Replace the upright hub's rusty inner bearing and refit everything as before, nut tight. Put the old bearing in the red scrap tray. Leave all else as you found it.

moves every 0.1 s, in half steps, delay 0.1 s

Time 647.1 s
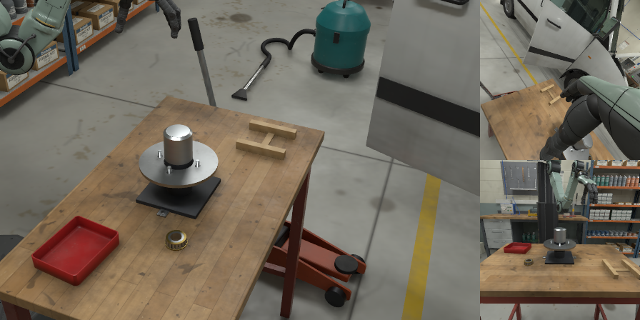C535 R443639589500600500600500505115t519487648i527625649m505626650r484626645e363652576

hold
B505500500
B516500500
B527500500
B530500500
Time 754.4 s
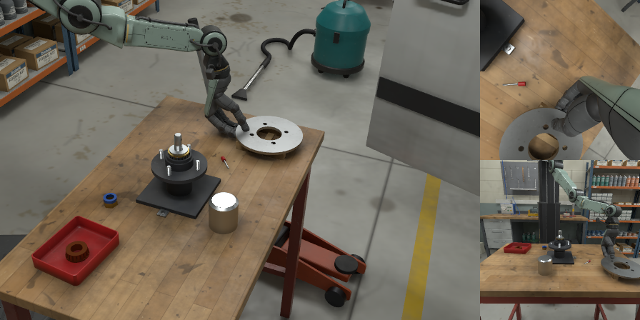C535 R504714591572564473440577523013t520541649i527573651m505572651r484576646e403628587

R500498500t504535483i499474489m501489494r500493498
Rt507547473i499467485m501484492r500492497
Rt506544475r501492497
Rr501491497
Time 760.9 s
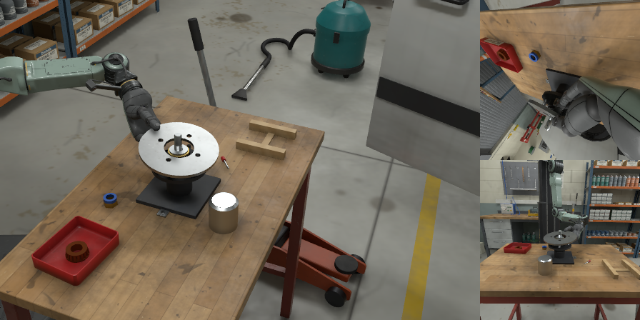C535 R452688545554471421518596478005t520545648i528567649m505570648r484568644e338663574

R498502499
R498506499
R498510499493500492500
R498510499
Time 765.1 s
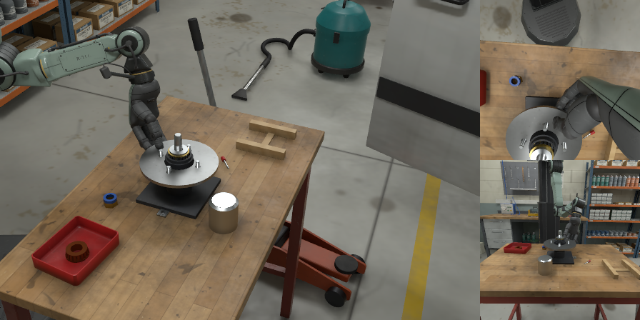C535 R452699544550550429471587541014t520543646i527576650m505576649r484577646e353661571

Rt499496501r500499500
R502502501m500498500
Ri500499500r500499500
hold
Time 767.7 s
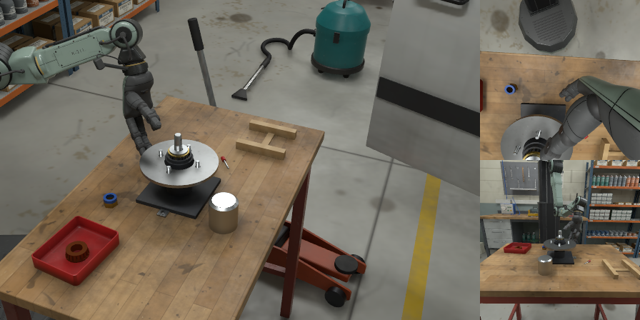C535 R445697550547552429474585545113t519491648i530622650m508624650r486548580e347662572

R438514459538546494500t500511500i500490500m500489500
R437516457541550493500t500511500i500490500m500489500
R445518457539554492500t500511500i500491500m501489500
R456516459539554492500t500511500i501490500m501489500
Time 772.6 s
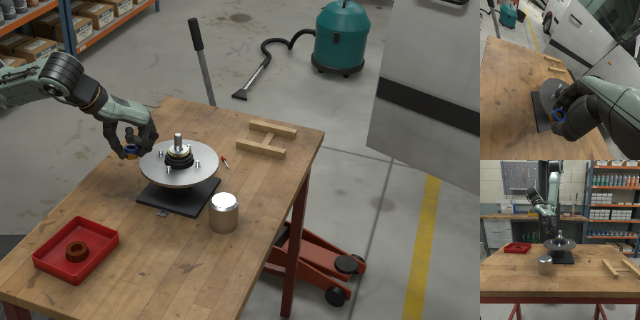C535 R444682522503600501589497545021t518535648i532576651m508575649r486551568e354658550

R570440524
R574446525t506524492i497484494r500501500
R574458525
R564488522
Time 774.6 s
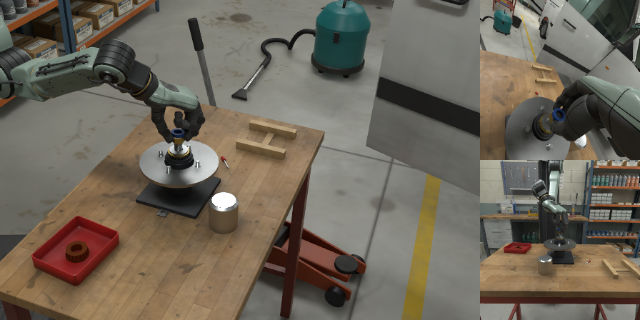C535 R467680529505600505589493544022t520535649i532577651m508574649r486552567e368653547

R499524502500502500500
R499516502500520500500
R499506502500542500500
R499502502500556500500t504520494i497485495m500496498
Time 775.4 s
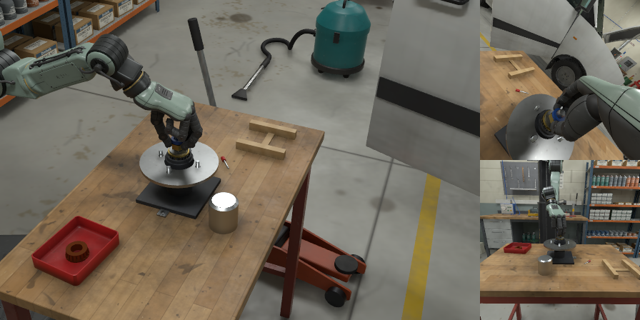C535 R466684529507600502599493487021t519535648i531577650m508574648r486552567e358658557

R500502500498542499500
hold
hold
hold
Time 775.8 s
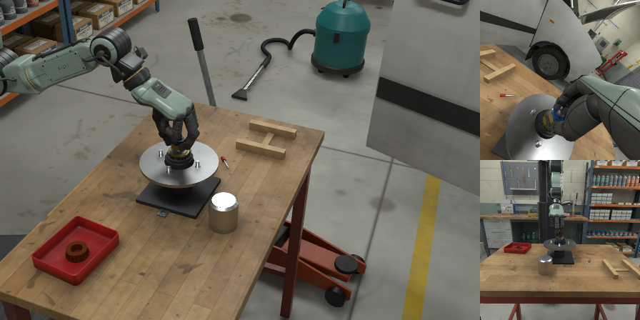C535 R466684529508600500593493463021t520535648i531577650m508574649r486552567e356659561

Rt503514497i498490497m500497499
Rt500501500i500499500m500499500
Rt500499500i500501500m500501500
R506502502500500503500
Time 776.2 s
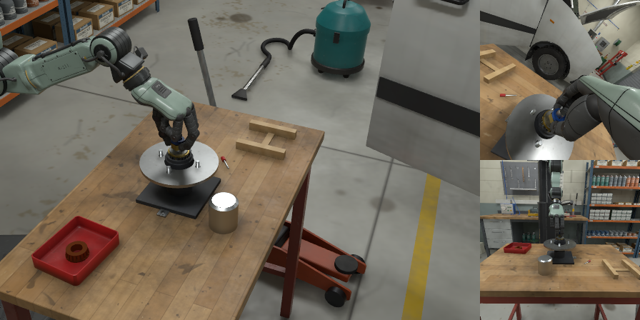C535 R466684529508600500593493464024t519533649i531578651m508574649r486552567e356659561

R533504510503498515500t500500499i500501500m500502500
R562506518505494526500t501500500i500501500
R574506509505492526500t502501499i500505500m500505500
R569506490505492519500t501504499i500508500m500509501r500498505
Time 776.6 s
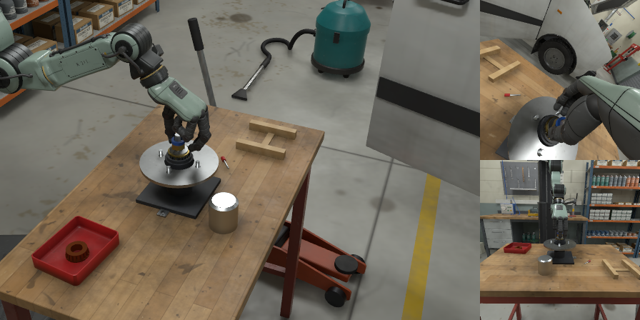C535 R473685532494600502594506466036t521522650i531579651m508576649r486552567e366656559

R544504469504494511500t498499499i500510500m500512501r500497508
R519498456502494504500t498491499i500511499m500512500r500497508
R492496458500492500500t499489500i500510499m500511500r500499506
R472498468500492497500r500499505
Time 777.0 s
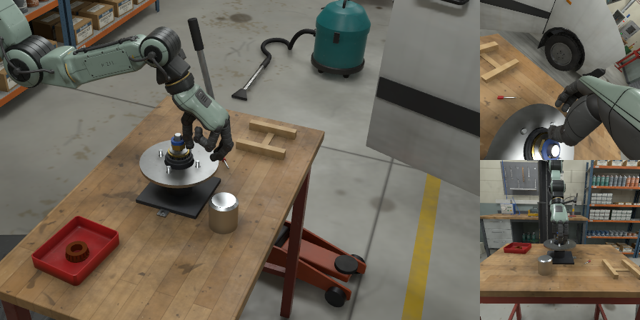C535 R481686524486599504595514472049t521524648i531592650m508592649r486549576e380647552

R459502488500492500500t498490501
R453502509500492500500t500490501
R462502529500492500500t502489501
R477502546500494500500
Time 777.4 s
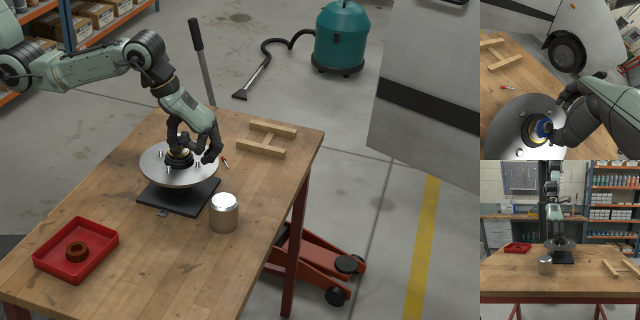C535 R473686523487599503596514477060t516517649i531596650m508595650r486548579e375650552

R502500552500494500500t504496500
R524500544500492500500t503501500
R538502522502492501500t501504500
R546500500502494501500t500506500
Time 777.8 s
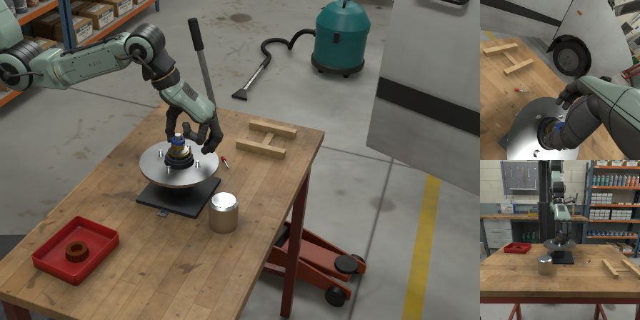C535 R476686533486599502598514483065t521511649i531596650m508595650r486548579e375651556

R537498481500494500500t499506500
R525498464498492499500t496507499
R501500456498492499500t494505499
R477502454501492498500t491501499
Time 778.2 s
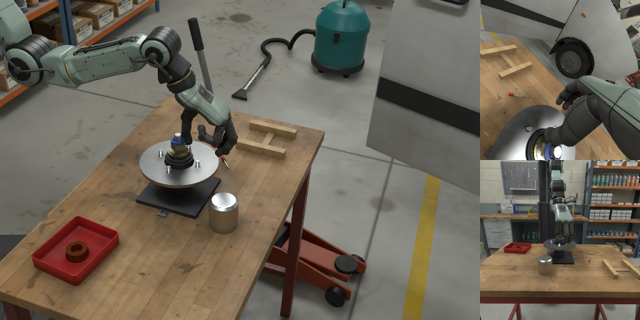C535 R482686527486599501598514488054t524523648i531596650m508595650r486548579e381647552

R458502473501492498500t492496500
R448502495500492500500t494492501
R454502523500492500500t498491501
R471502541500492500500t501491501
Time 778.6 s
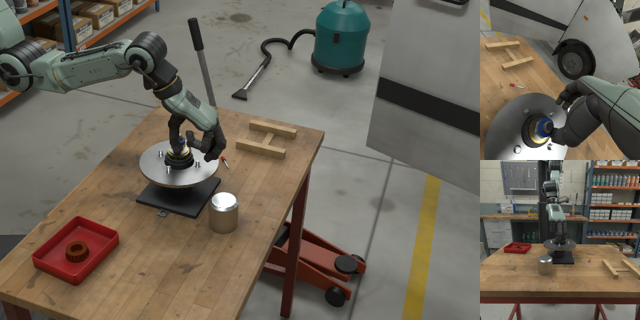C535 R473686525487599501599513494057t513520648i531596650m508595650r486548579e374651552

R495502549500492500500t504493500
R517502546500492500500t506497500
R535500530502494501500t507501500
R545498510500494500500t506505501
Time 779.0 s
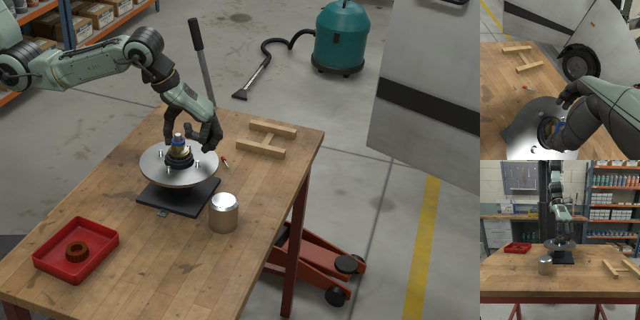C535 R475686534486599500599514500069t519508648i531596650m508595650r486548579e375651555

R543498487500492500500t503508501
R533498467500492500500t499510500
R511500456501494498500t495508500
R487500452500492497500t490504499
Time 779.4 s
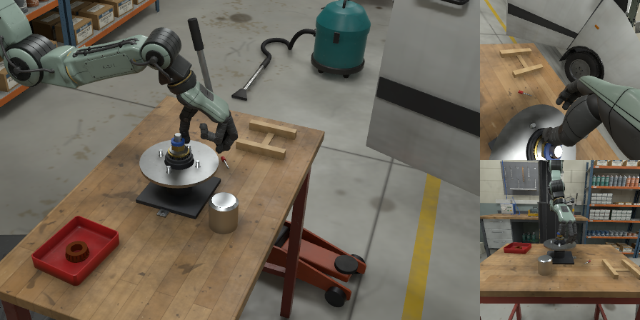C535 R482686530486599500599514505055t528522649i531596650m508595650r486548579e382646551

R463500466500492500500t489498500
R448502485500492500500t491492500
R452502513500492500500t496489501
R463502537500492500500t500490500
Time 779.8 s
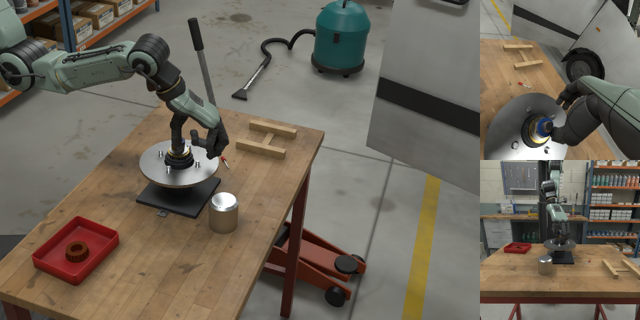C535 R473686526486599499598514511057t513520648i531596650m508595650r486548579e376650550

R488502549500492500500t504493500
R510502549500492500500t504497500
R531502534500492500500t506501501
R545500517500494500500t505505501
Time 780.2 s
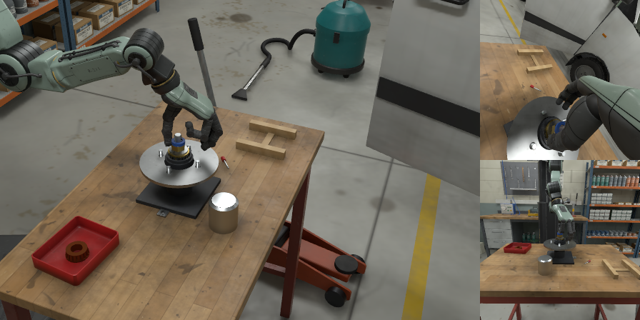C535 R473687535487599498598513516068t516509648i531596650m508595650r486548579e374651553

R545498494500494500500t503508500
R536498473500492500500t499510500
R519500456500492500500t496508500
R498500450500492500500t491504500
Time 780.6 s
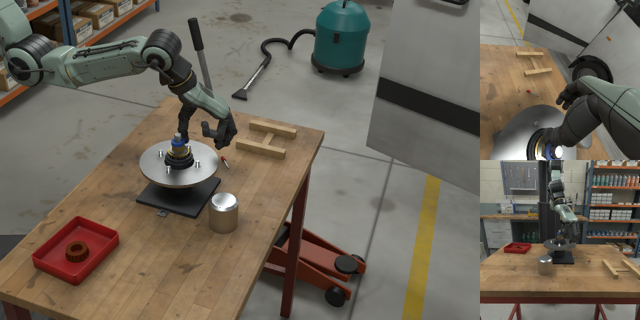C535 R482686533486599497597514522055t527522649i531596650m508595650r486548579e383646551

R488500463t490498500
Rt492493500
Rt495491500
Rt499492500
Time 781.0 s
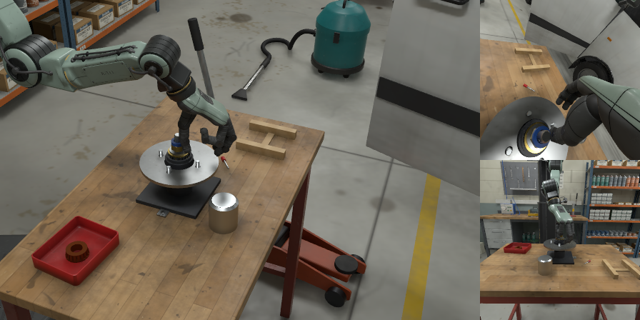C535 R480686528486599497596514524057t516520648i531596650m508595650r486548579e382645549

Rt500494500
Rt502496500
Rt503497500
Rt504498500
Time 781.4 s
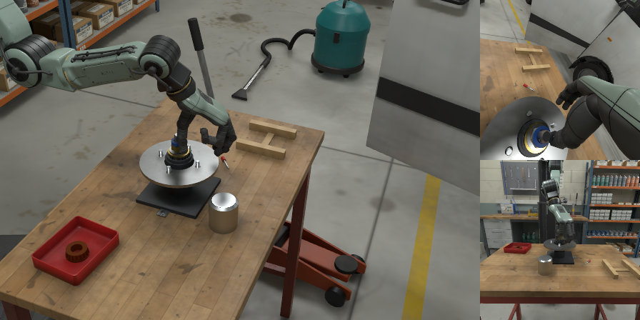C535 R480687528486599497596514524062t516515648i531596650m508595650r486548579e382645548

R490500500t504499500
R471500495t505500500
R457500500t505500501
R455502519t506499501
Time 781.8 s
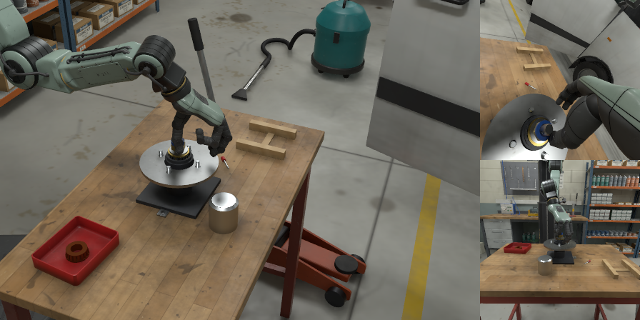C535 R475687527486599497596514524061t516516648i531596650m508595650r486548579e378648549

R469502537500500500500
R493500548t506502500
R519500545
R539502528t501504500
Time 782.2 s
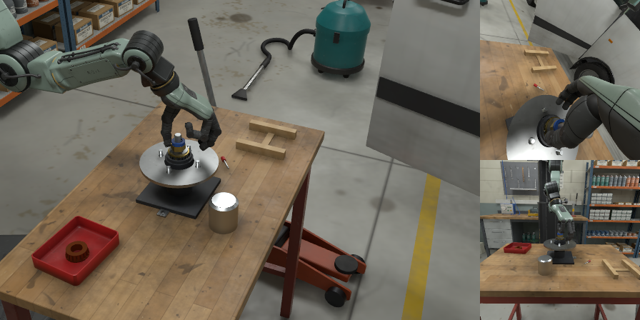C535 R473687536487599496596514524063t523514649i531596650m508595650r486548579e375650553

R545502504t499503500
R540500481t497503500
R525498464t495502500
R504498452t492501500
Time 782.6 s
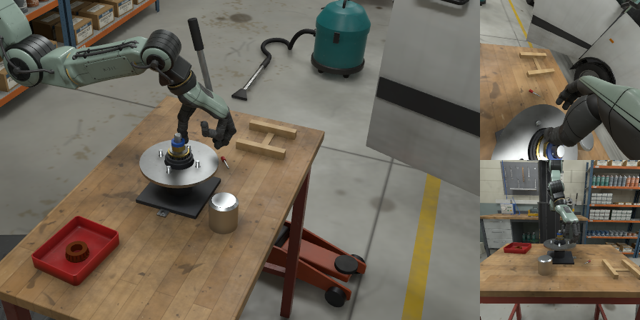C535 R481687534486599497596514524056t526521649i531596650m508595650r486548579e382646551

R480502454t491497500
R460504467t491492500
R450504489t495489500
R452502516t500489500
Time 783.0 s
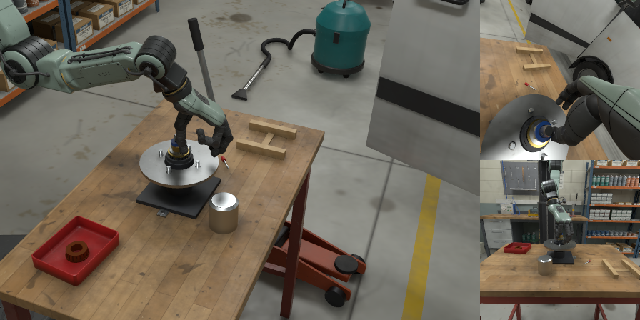C535 R475687527487599497596514524057t514520648i531596650m508595650r486548579e379648549

R468500538t503492500
R493502548t505496500
R515502542t504499500
R535502527t505503501
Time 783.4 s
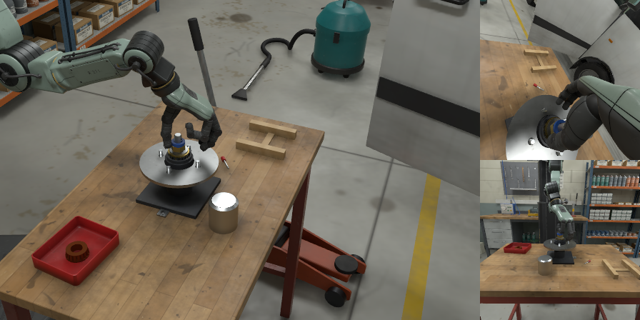C535 R473687535486599496596514524068t517508648i531596650m508595650r486548579e375651553

R545500507t504506501
R543498483t501509500
R531498463t497510500
R509500449t492508499
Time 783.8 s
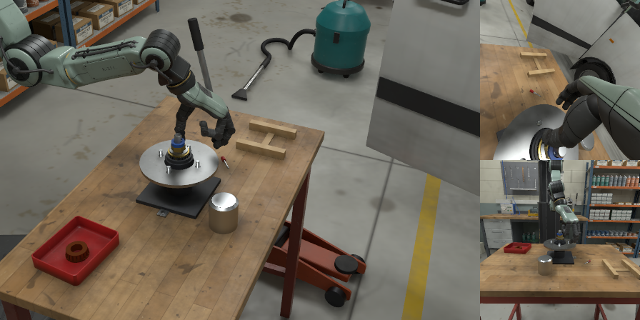C535 R481687534486599497596514523059t529518649i531596650m508595650r486548579e382646551

R484500449500498497500t489502500
R459500461502498494500t487495500
R444498487503500490500t497498501i500497500m500497500
R441496515504500485500t502500501i500495500m500495500
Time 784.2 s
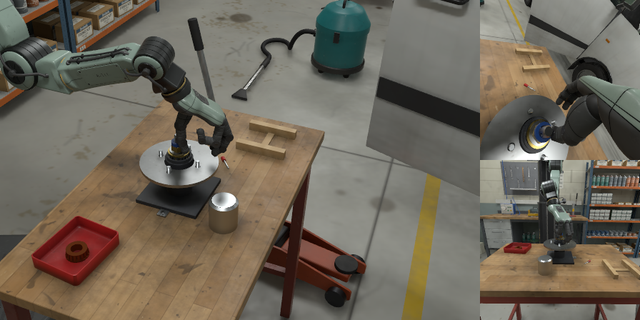C535 R475687527491600498597510523053t514523648i531595650m508595650r486548579e376649549

R450494525504498485500
R458498515503500490500t508500501i500495500m500495500
R473498502503500492500i499500500m501500500
Rt503507499i499498500m500498500r500500499
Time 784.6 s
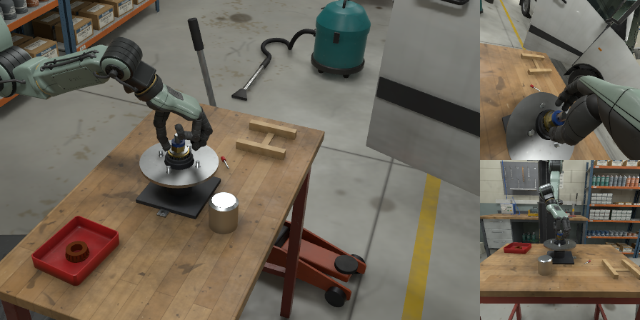C535 R467685530499600499597501524047t518524649i531590650m508589650r486548579e367654552

R498500496500500500500t502516497i499494499m500494498r500500497
Rt501500500i500498500m500498500r500500501
Rt500495501i501499501
R499500502500494500500t499492501i501501501
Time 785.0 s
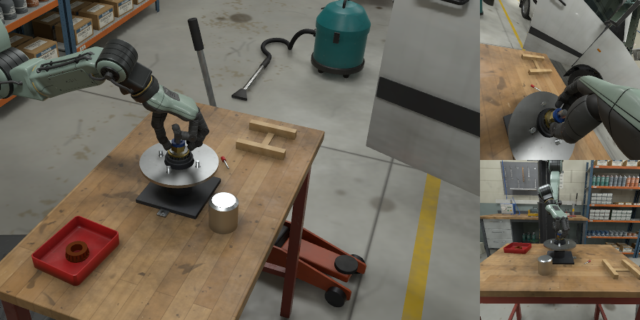C535 R467685529500600500597500524040t520528648i530587650m508587649r486548579e365655552

R500500500500478500500t499496500
R501500498500464500500t500499500
R501500498500452500500
R498500499502446501500
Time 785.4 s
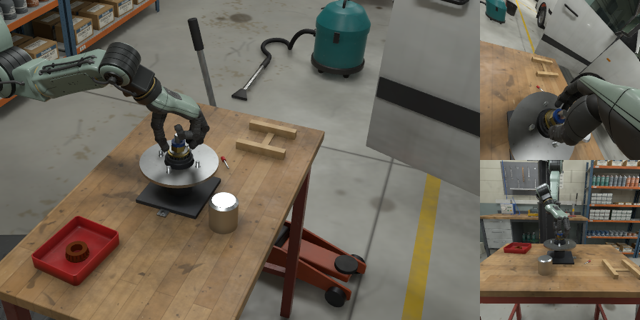C535 R467686529500600500588500548044t519524649i531587650m508587650r486548580e369653549

R500498500502444501500
R500498500500448500500t500504500i500496500m500497500
R500500500500456500500t500505500i500494500m500495500
R500500500500470500500t500505500i500494500
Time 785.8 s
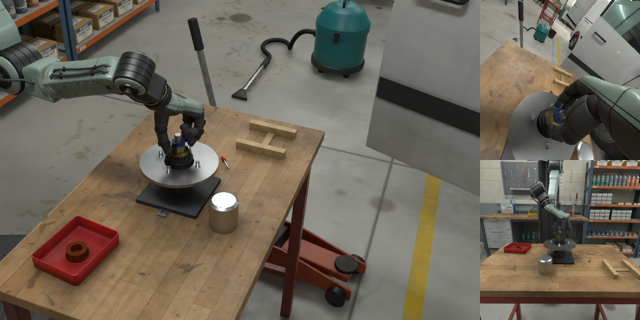C535 R466686529500600500563500578038t520528649i531584650m508585650r486548580e378647543

R500498500500486500500t500505500i500494500m500495500
Rt500504500i500494500m500495500
Rt500504500i500494500m500495500
Rt500504500i500498500m500495500
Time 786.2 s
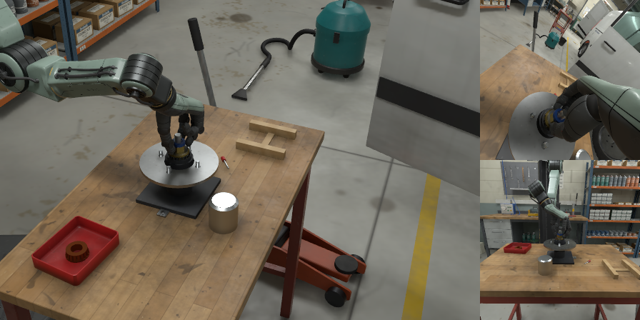C535 R466685530500600500558500582027t520532649i531578651m508579650r486548580e379645542

Rt500504499i499496499m500498500r500500499
Rt501517495i498490497m500493497r500501497
Rt503529490i498484494m499488494r500500496
Rt502524492i498486495m499489495r500500496
R500500500500510500500t502524493i498486496m499489496r500500497
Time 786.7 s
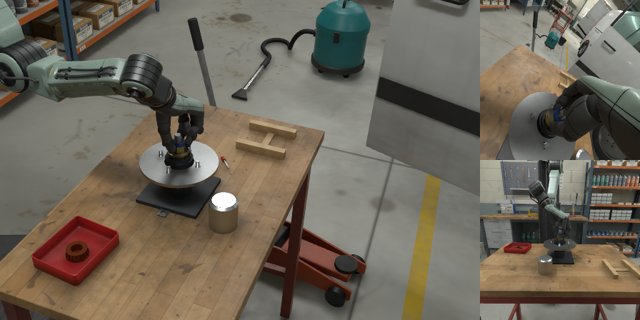C535 R466686529500600500558500582023t519534648i532576650m508577649r486548576e379645542

R500500500500530500500t503526492i497485496m500488496r500500497
R501500498500550500500t504529490i497484495m500487495r500500497
R501500498500566500500t506533488i497482494m500485494r500501497
R500500500500574500500t507534487i497481493r500501497
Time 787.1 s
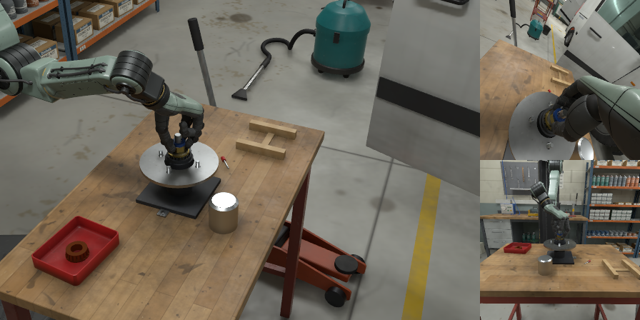C535 R467686529500600500582500557021t516536648i532575650m508575649r486549573e372651547

R499500502500576500500t509533487r500501497
R500500503498574499500m499487494r500501497
R500498503498568499500t513532488r500501497
R500498503498552499500
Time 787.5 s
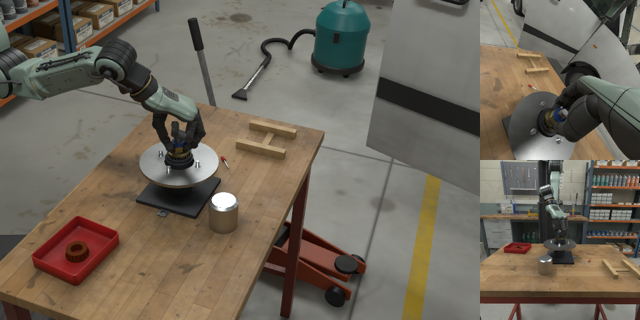C535 R466686529500600501600500506019t511537647i533574650m508576649r486550569e362657555

R502498501497526500500t517532488i495483494m499486494r500502499
R502498501499508502500
Rt519532488
hold
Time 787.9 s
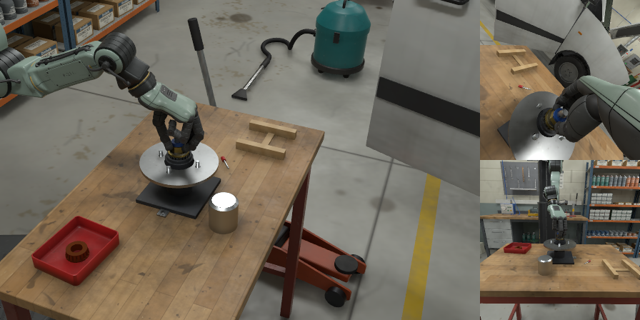C535 R466686529500600500600500495019t511537647i532574650m507575649r486552568e361657557

Rt520533487i496482493
R500498500500510500500
R500498500500524500500t521533487
R502498501498528499500
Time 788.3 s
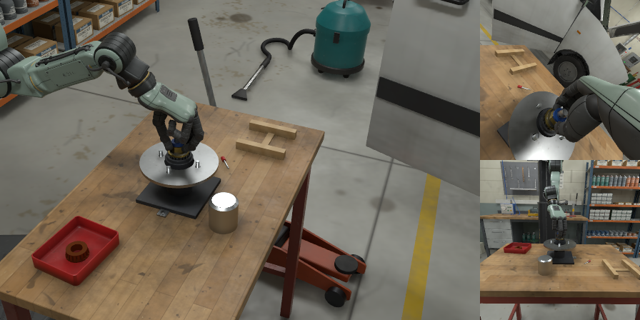C535 R466686529500600501600500491019t511537647i532574650m507575649r486552568e361657557

R500498503498518499500t523533487i495481493
hold
Rt525534486
hold
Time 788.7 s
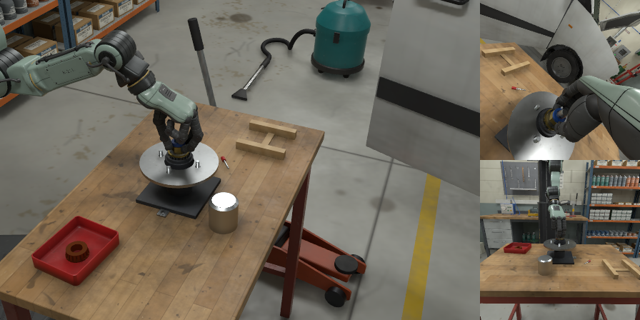C535 R467686529501600500598499482019t510537647i531574650m507575649r486552568e360658558

Rt516519495i498489496m500492497
R500496503500504503500t501502500i500499500m500499500
Rt500499500i500501500m500501500
hold
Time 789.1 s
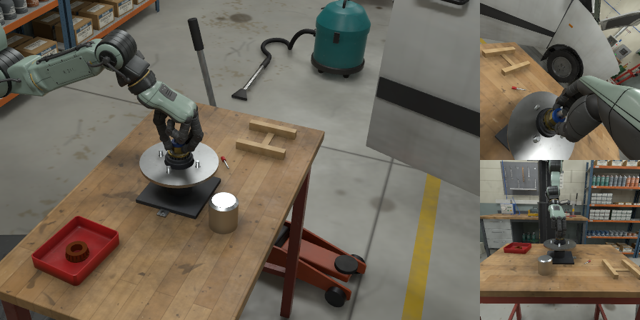C535 R467685529500600500598500482022t508535647i532575650m507576649r486552568e360658558

R498492503t502500500i500501500m500501500
R499482502t502500500i500501500m500501500
R500468500t502496500i500504500m500504500
R500456500t506492501i499508500m500509500r500498505
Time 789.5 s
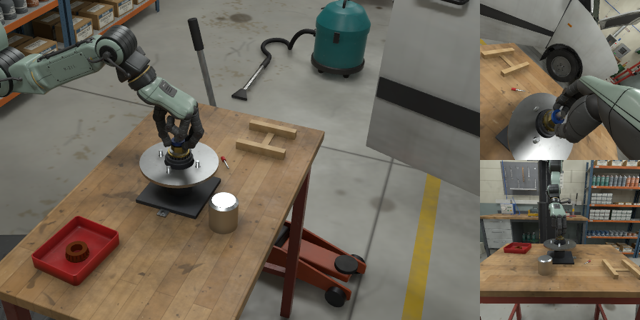C535 R467681529500600500598500481025t510534647i532578650m507578649r486552568e362657558

R500448500t507489501i499510500m500512500r500497508
R500446500t507492501i499508500r500497508
R498458499t504496501m501503501r500499506
R500480500t503499500r500499504
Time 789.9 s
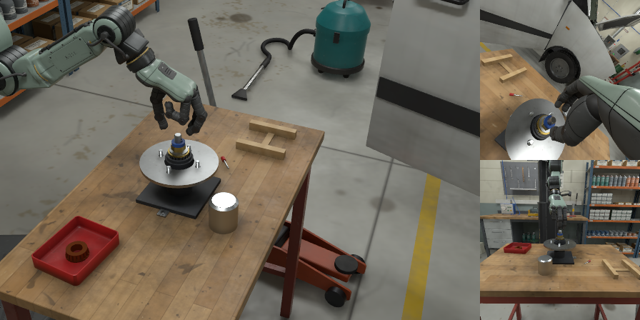C535 R466670529500600500598500480047t518523649i531588650m508590650r486549576e366656556

R500496500500500500500r500500503
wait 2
Ri500502500m500499499
Rt500493502i498510502m499492496
Rt500480502i495523502m498474477
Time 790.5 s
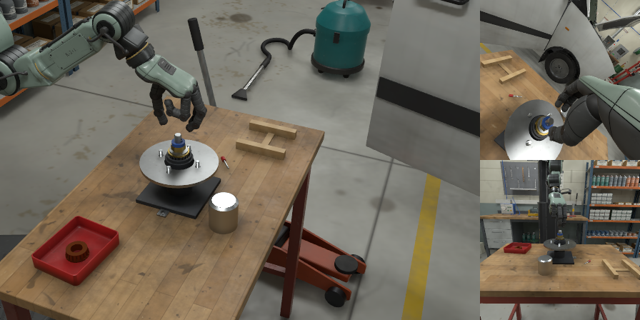C535 R466670529500600500598500480046t519523648i531589650m508588650r486549579e366655556

Rt500470500i494531499m499465453
Rt501471497i493526496m500475453
Ri493514496m501491465
Rm501498487
